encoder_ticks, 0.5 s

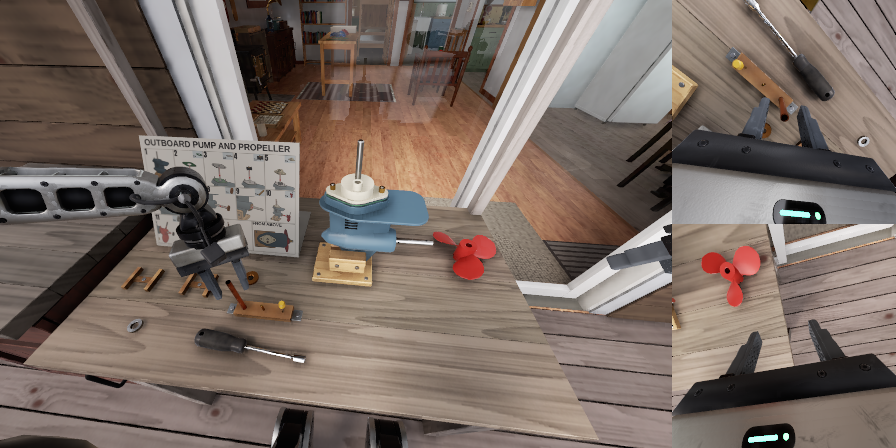R joints 136 103 -121 121 -98 89 19, 357 -439 232, 34 0 -94, 0 -100 0, 66. L joints 96 62 -113 118 -81 75 -99, 329 236 106, -23 -12 -97, -49 87 0, 40. Torso joints 374. Base. Head 5 45. Camera 121 7 510, 71 6 -71, 9 -100 0
3598,3223,671,3424,936,3055,2268,66,3138,2755,758,3386,1129,2897,918,40,374,0,0,2048,2106,2559

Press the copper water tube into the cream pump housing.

3598,3223,671,3424,936,3055,2268,66,3140,2756,758,3386,1130,2898,918,0,374,0,0,2048,2106,2558
